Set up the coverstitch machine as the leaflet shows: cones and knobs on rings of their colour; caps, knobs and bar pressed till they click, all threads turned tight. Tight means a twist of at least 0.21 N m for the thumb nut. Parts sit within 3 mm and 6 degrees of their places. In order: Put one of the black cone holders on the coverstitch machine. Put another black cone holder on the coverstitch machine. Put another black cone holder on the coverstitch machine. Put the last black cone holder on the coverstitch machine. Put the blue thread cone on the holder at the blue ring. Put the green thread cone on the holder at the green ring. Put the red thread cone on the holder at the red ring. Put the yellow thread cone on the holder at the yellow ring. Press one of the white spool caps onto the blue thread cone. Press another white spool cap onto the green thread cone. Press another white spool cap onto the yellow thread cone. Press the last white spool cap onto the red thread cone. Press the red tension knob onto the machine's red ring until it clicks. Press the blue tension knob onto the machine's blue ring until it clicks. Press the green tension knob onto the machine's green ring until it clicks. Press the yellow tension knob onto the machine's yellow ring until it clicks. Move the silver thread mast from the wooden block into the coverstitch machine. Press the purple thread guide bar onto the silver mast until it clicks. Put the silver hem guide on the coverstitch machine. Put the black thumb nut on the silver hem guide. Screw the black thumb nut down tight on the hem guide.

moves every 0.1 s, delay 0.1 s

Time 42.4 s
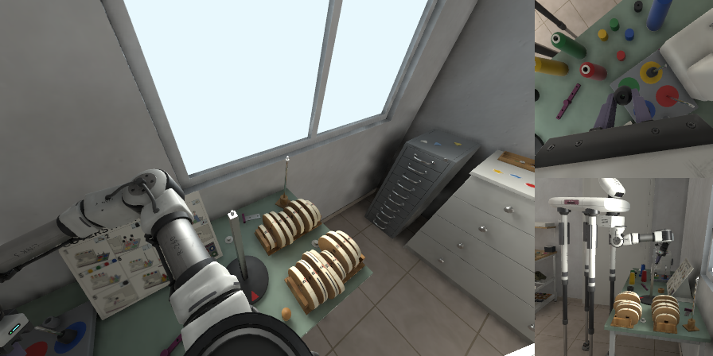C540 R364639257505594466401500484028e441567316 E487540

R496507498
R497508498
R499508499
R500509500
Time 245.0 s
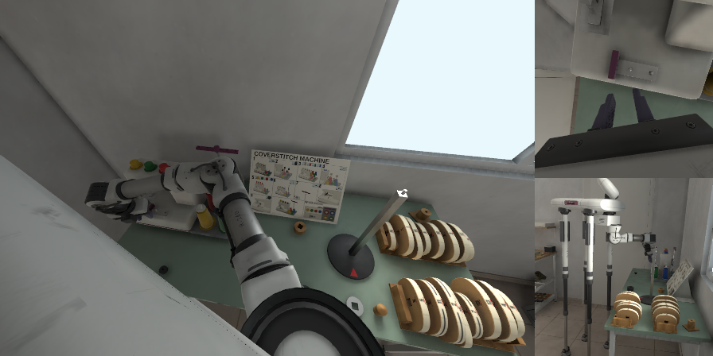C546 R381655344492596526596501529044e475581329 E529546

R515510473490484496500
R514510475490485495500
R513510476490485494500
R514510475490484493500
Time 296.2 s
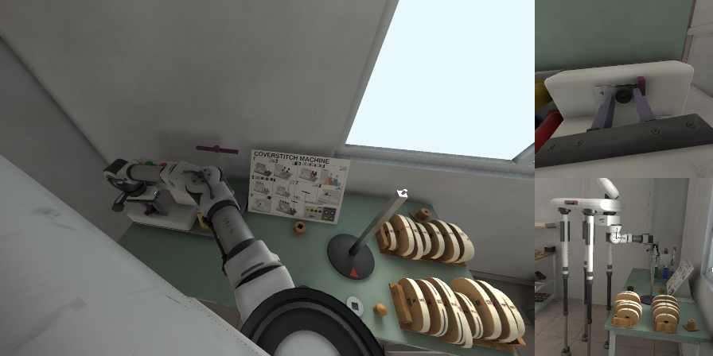C546 R382657359501600506401502485034e464584323 E529546

R500500500499453497500
R500500500500470499500
hold
R500500500500499500500
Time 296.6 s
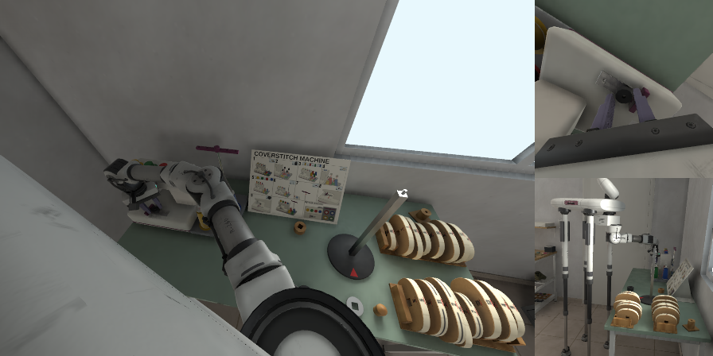C546 R382657359501600506418504443034e464584323 E529546

hold
hold
hold
R500500500500502500494
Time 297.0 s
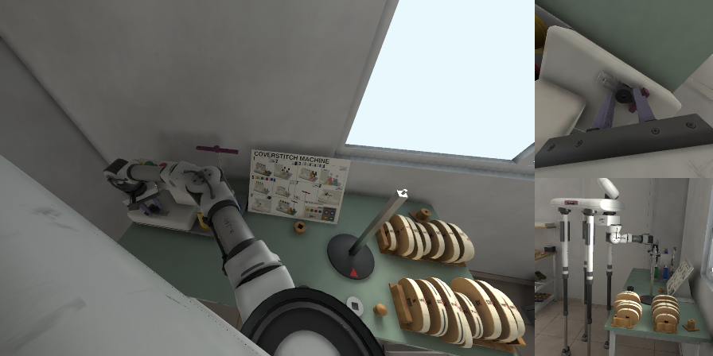C546 R382657359501600506418504443034e464584323 E529546

R500500500500506500489
R500500500500523501500
R500500500500542502500
R500500500501550503500
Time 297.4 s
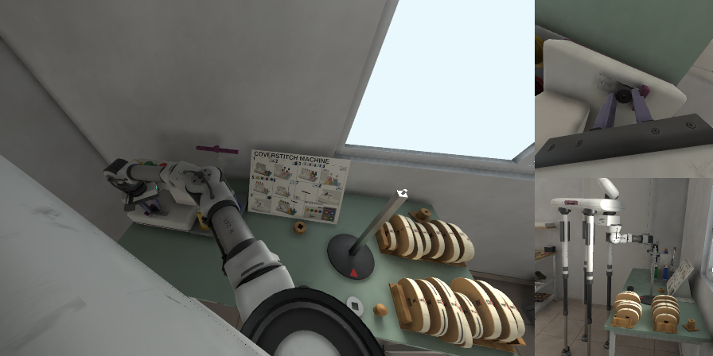C546 R382657359501600506406503465029e464584323 E529546

R500500500501551502500
R500500500500551502493
R500500500500551503500
R500500500501552503500
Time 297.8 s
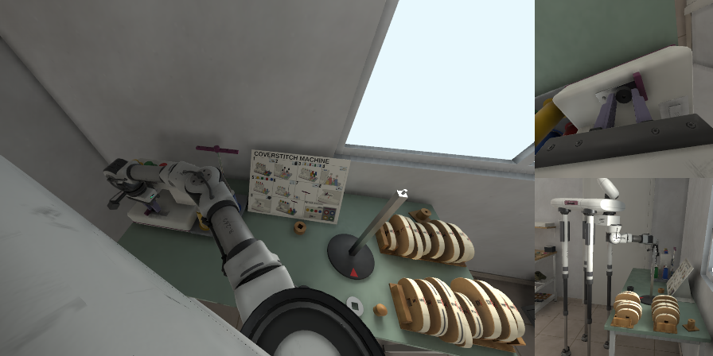C546 R382657359501600506412498548029e464584323 E529546

R500500501501548502497
R500500500500529501500
R499500500500505501505
R500500500500478499500
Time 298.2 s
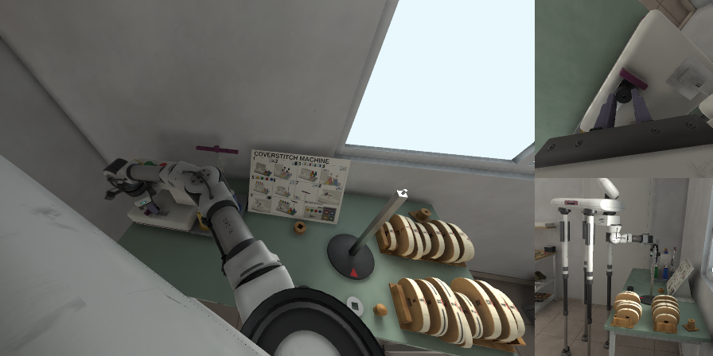C546 R382657359501600506440496580033e464584323 E529546

R500500500500458498500
R500500500500451498500
R500500500499450498500
R500500500499449497500
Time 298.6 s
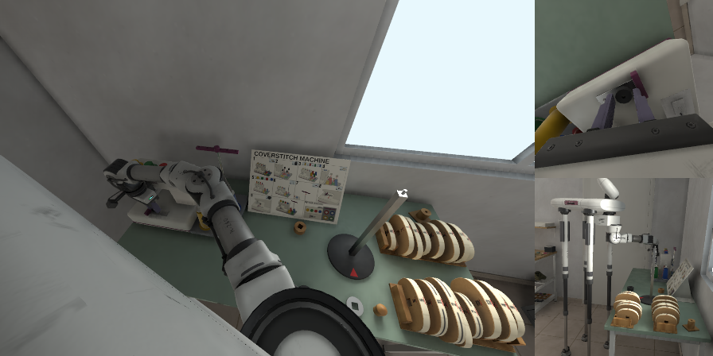C546 R382657359501600506403499524033e464584323 E529546

R500500500500449497500
R500500500500449497500
R500500500500453498500
R500500500499471499500
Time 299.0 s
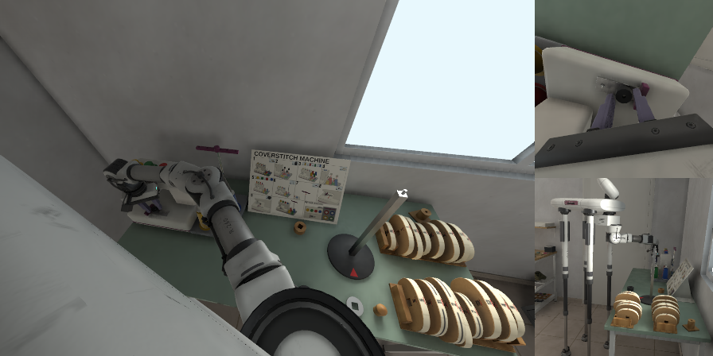C546 R382657359501600506413504451033e464584323 E529546

R500500500500490499500
hold
R500500500500500500500
hold
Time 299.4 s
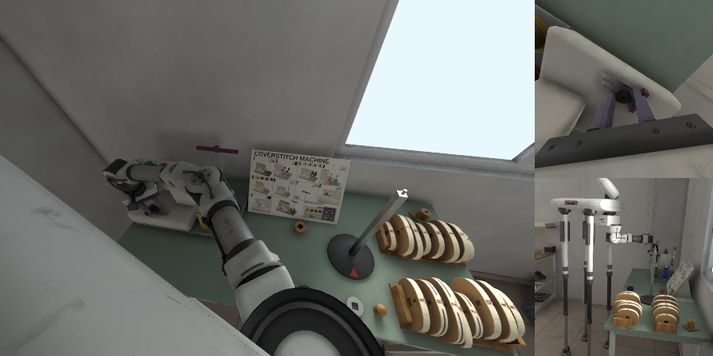C546 R382657359501600506418504443033e464584323 E529546

hold
R500500500500500500467
hold
hold
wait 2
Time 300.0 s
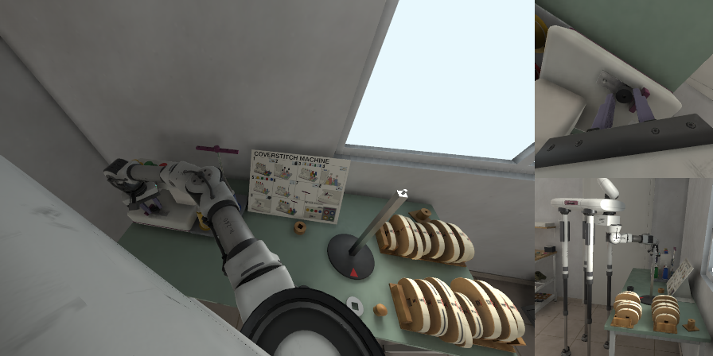C546 R382657359501600506418504443027e464584323 E529546

hold
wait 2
R500500500500504500500
R500500500500521501500
R500500500500541502500
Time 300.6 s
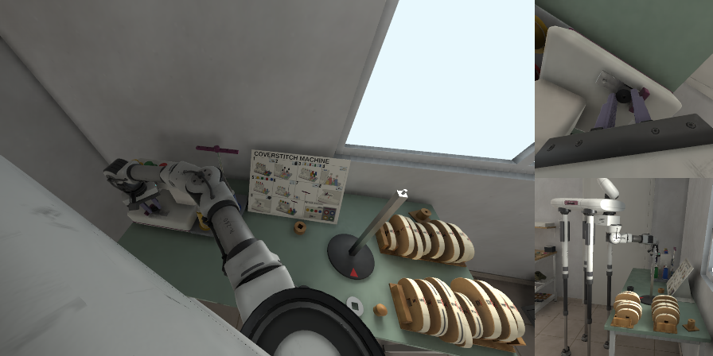C546 R382657359501600506415504448026e464584323 E529546

R500500500501552503500
R500500500501551503500
R500500500500533502500
hold
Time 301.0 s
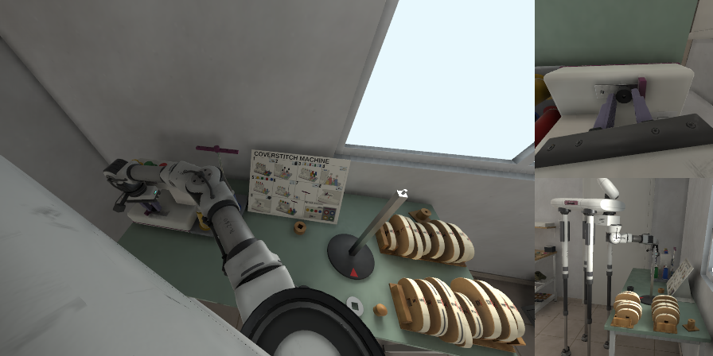C546 R382657359501600506401500512029e464584323 E529546

R500500500500503500500
hold
hold
R500500500500522501500
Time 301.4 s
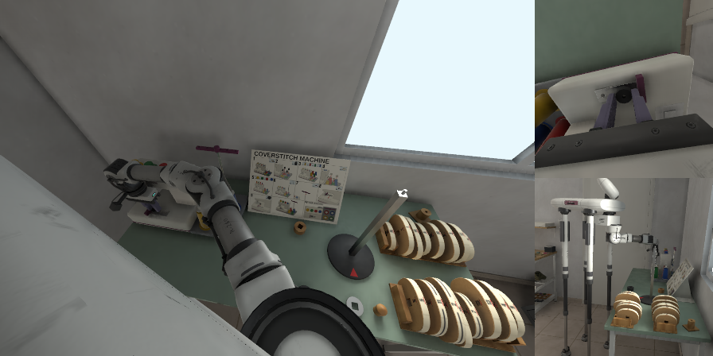C546 R382657359501600506401500517028e464584323 E529546

R500500500500544502500
R500500500501552503500
R500500500501549503500
R500500501500532502500
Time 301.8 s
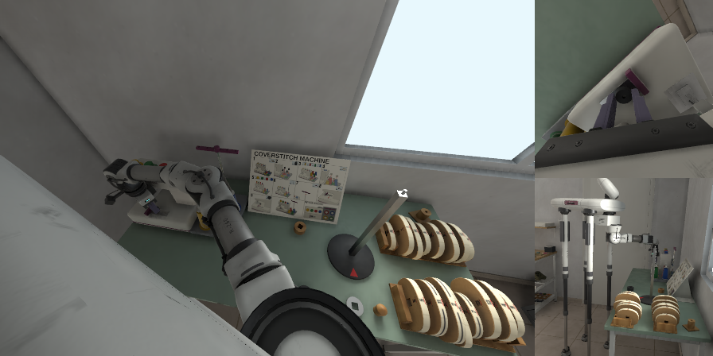C546 R382657359501600506434496575029e464584323 E529546

hold
R500500500500503500500
hold
hold
R499500500500501500510
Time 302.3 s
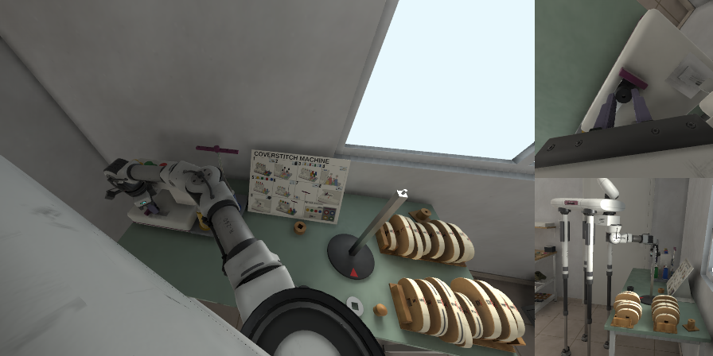C546 R382657359501600506443496582028e464584323 E529546

R499500500500501500505
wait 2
R500500500
hold
R500500500500488500500
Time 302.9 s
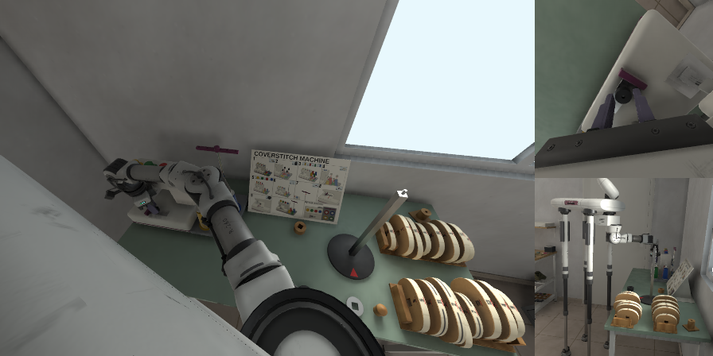C546 R382657359501600506443496582033e464584323 E529546

R500500500500468498500
R500500500500454497500
R500500500499449497500
R500500500499447498500
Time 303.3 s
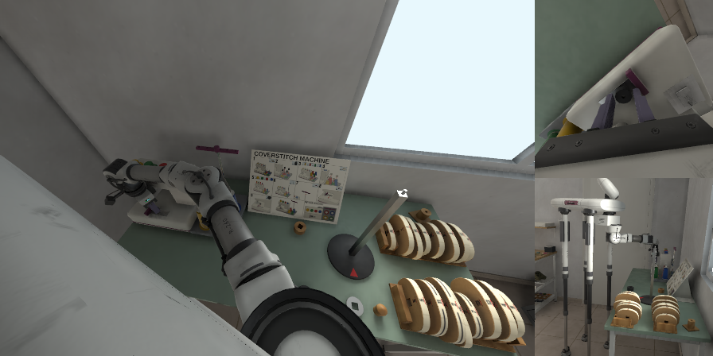C546 R382657359501600506410499544033e463584323 E529546

R500500500499447498500
R500500500500448497500
R500500500500448497500
R500500500500460498500
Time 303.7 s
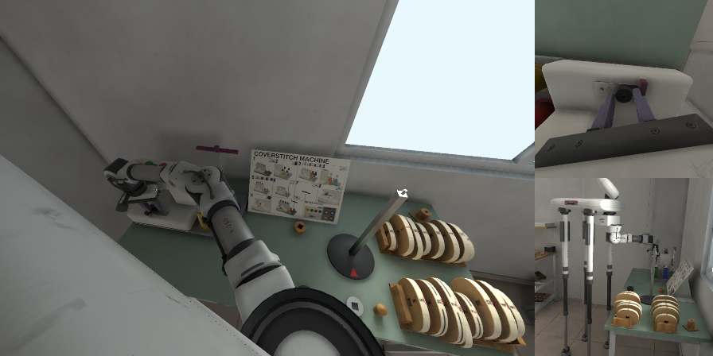C546 R382657359501600506406503467033e464584323 E529546

R500500500500481499500
hold
hold
R500500500500501500467
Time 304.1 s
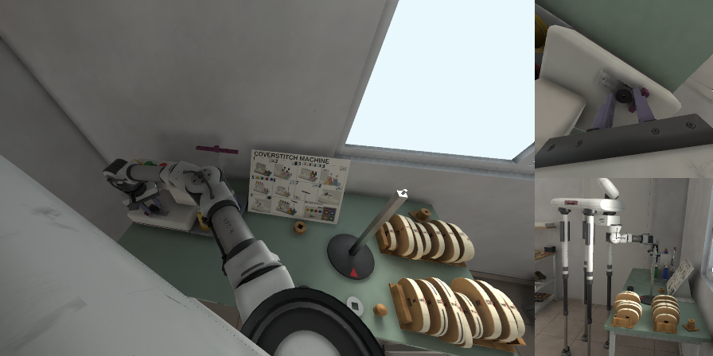C546 R382657359501600506418505443033e464584323 E529546

hold
hold
hold
hold
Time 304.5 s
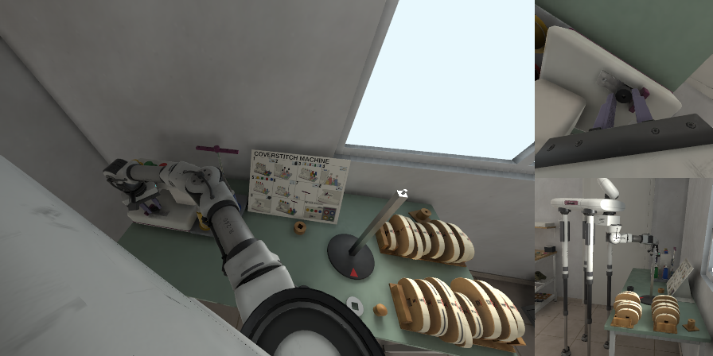C546 R382657359501600506418505443028e464584323 E529546

R500500500
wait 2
R500500500500511501500
R500500500500531502500
R500500501500547503500
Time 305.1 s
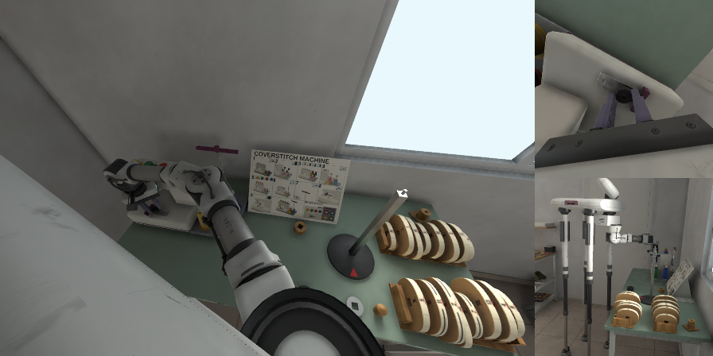C546 R382657359501600506408503462028e464584323 E529546

R499500501501553503500
R500500501501542502500
R500500500500522501500
hold
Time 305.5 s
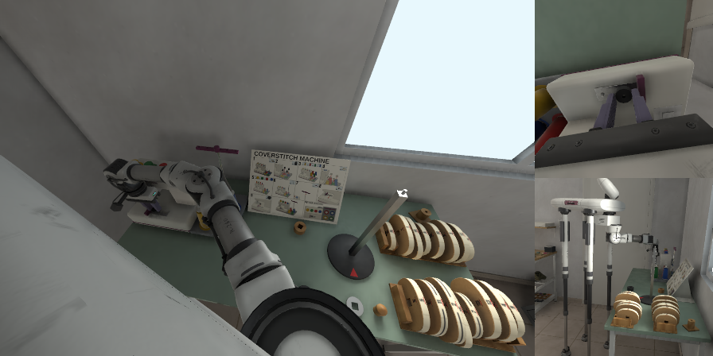C546 R382657360501600506401500516028e464584323 E529546

hold
R500500500500501500510
R500500500500501500506
hold
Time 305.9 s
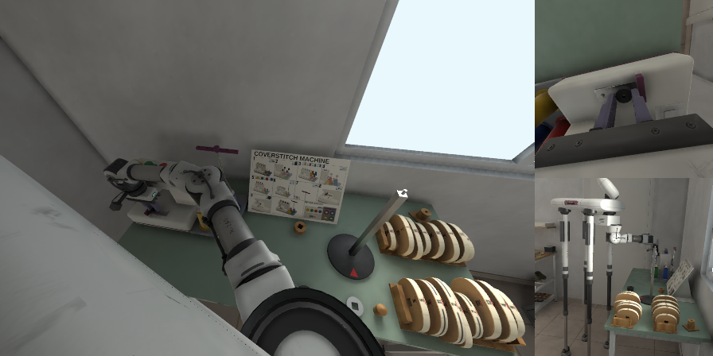C546 R382657360501600506402500518037e464584323 E529546

hold
hold
hold
hold
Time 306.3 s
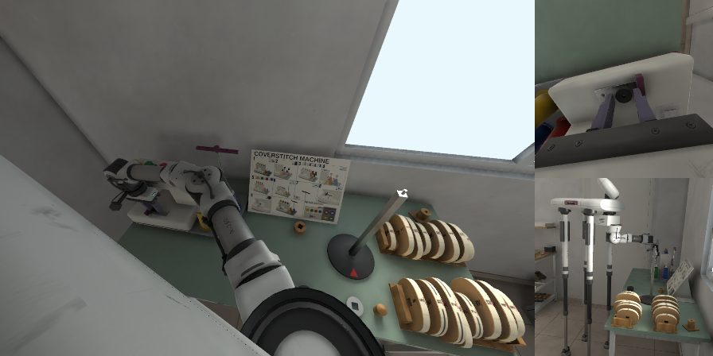C546 R382657360501600506402500518034e464584323 E529546

hold
R500488500
R500475500
R499473498
R498478494500499500510
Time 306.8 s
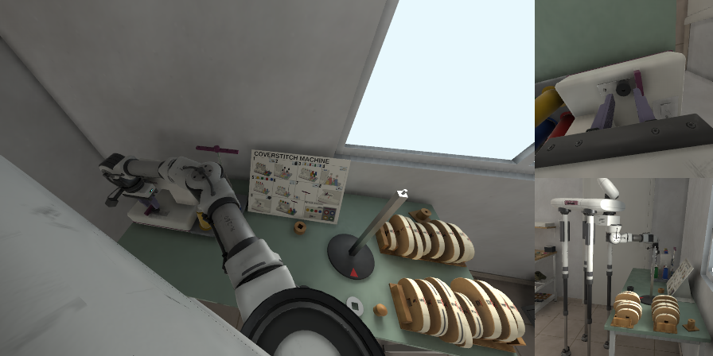C546 R382649359501600506402500518034e465580324 E529546

R497478486
R497475478
R495471471
R495471469
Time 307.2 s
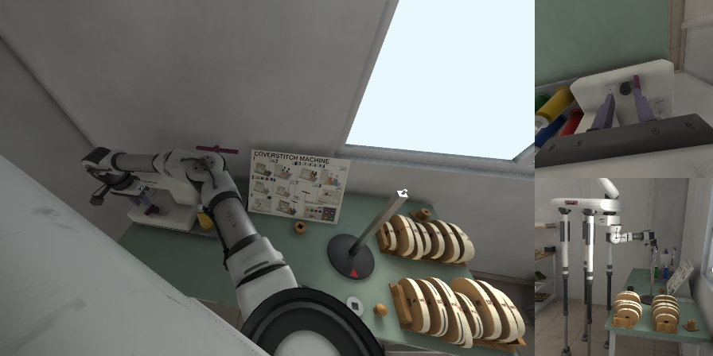C546 R380638350501600506402499517043e467573325 E529546

R496480475
R497490485
R498496492
hold
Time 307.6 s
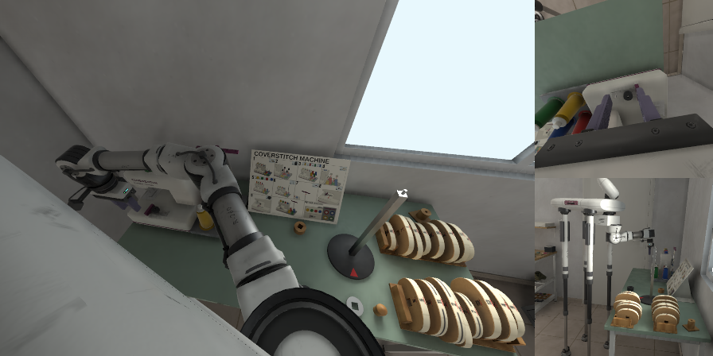C546 R379632343501600506402500517044e467569325 E529546

R500500499
R500500500500501500500
R500500500
hold
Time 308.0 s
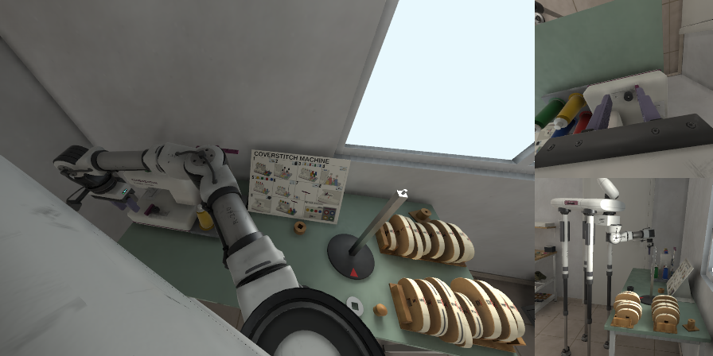C546 R379632342501600506402500518044e467569325 E529546

hold
hold
hold
hold
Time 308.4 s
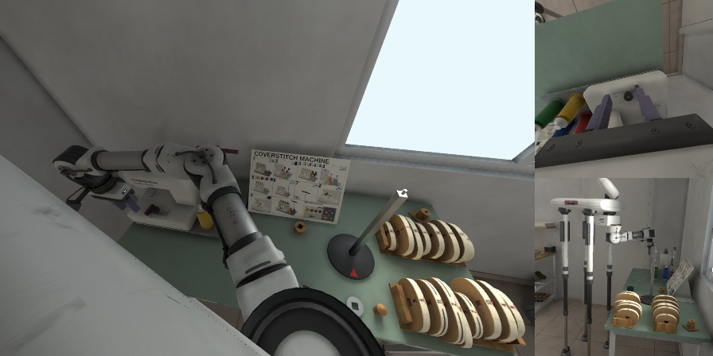C546 R379632342501600506402500518044e467569325 E529546

hold
hold
hold
hold
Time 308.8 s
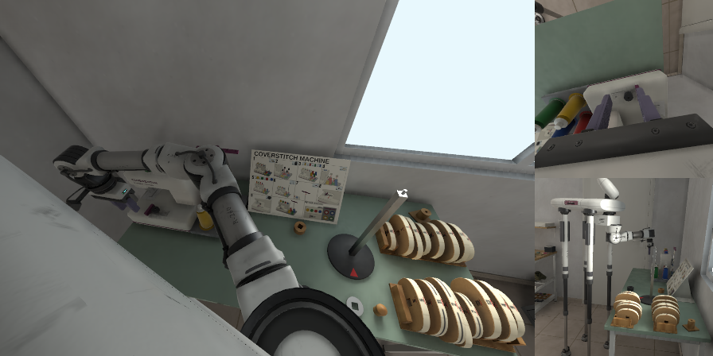C546 R379632342501600506402500518044e467569325 E529546

done
